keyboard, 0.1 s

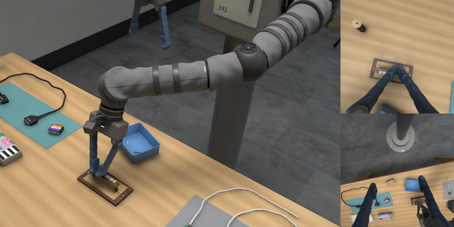R -36 510 1057, 0 100 0, 77 0 -63, 124. L -156 741 704, -20 93 -30, -83 0 56, 3. Camera 798, 3 60 80, 100 -6 0

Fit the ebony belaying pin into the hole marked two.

L> f2 z3
